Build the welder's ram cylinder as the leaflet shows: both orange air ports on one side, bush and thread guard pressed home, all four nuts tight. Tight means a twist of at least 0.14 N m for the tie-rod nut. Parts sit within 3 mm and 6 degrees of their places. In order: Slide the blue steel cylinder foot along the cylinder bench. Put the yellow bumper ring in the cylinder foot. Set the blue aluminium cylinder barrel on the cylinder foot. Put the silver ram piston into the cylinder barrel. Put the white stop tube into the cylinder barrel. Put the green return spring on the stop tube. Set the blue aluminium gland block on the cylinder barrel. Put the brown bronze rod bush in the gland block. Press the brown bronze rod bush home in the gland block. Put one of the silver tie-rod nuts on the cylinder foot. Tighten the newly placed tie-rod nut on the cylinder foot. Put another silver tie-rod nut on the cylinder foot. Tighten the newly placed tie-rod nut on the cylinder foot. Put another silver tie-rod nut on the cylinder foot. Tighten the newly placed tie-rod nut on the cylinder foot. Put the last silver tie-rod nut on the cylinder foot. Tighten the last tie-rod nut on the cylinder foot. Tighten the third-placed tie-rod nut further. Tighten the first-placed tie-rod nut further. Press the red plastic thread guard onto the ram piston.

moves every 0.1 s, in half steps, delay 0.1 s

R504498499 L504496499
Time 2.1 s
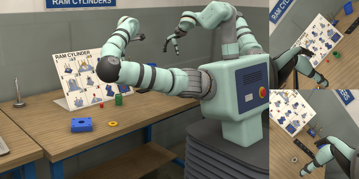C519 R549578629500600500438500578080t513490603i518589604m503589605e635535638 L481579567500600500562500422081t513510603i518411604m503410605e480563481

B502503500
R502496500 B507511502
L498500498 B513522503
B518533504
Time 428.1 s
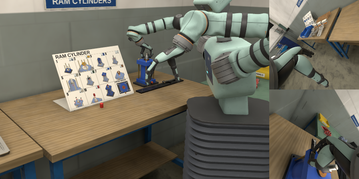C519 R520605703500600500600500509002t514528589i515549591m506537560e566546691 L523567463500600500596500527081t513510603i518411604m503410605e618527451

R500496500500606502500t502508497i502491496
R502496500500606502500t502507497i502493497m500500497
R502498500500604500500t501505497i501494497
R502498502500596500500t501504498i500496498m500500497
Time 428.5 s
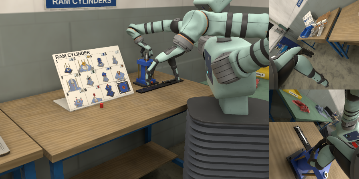C519 R520605703500600500574500433002t515528590i517548591m506537556e569553693 L523567463500600500596500527081t513510603i518411604m503410605e618527451

R502496502500582500500t500503499i499497499
R502496500500550502500t501502499i500498499
hold
Rt501502499m500500501
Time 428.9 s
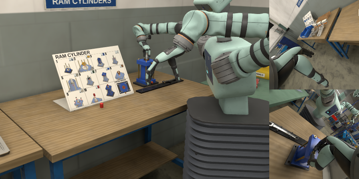C519 R520605703500600500533500406003t515527590i515549591m506537554e575555696 L523567463500600500596500527081t513510603i518411604m503410605e618527451

Ri500498499
hold
Rt500501500i500499500
R504496499500494500500t500499500i500501500m500500499
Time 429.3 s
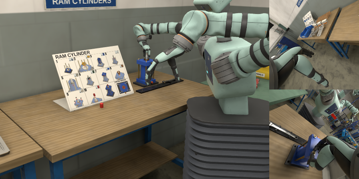C519 R520605703500600500534500406004t515526590i515549591m506537555e575555696 L523567463500600500596500527081t513510603i518411604m503410605e618527451

R504498499500464500500
R502498500500432500500t500498500i500502500
R502498498500412500500t500497500i500503500
R502498498500400500500t500496500i500505500
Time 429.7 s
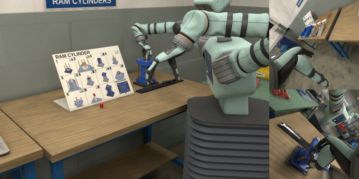C519 R520605703500600500571500430007t515524590i515551591m506537554e568553693 L523567463500600500596500527081t513510603i518411604m503410605e618527451

R502496500502396500500i499505500
R504496499502396500500i499504500
R506496499500396500500
R504496499500398500500i500502500m500500501
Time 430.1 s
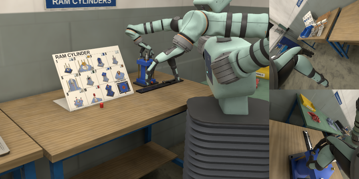C519 R520605703500600500600500502012t515521590i514556591m506537554e567546691 L523567463500600500596500527081t513510603i518411604m503410605e618527451

R502498500500398500500t500501500i500501500m500500504
R502498500502400500500m500500505
R502496500500408500500m500500505
R504496499500420500500m500500504
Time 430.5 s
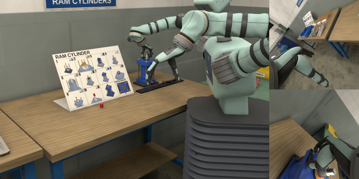C519 R520605703500600500571500570012t515522590i514557591m506537559e575543693 L523567463500600500596500527081t513510603i518411604m503410605e618527451

R504498499500454500500
R502498500500486500500m499500502
Rt499500500
Rt498500500
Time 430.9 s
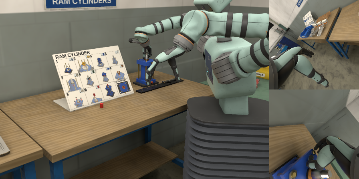C519 R520605703500600500555500584012t515522590i514557591m505537561e578543694 L523567463500600500596500527081t513510603i518411604m503410605e618527451

Rt499503500i500498500m500500501
R502496500500500502500t499505500i500496500
R502496500500498502500i500496501
R502498500500498500500t500503500i501496501
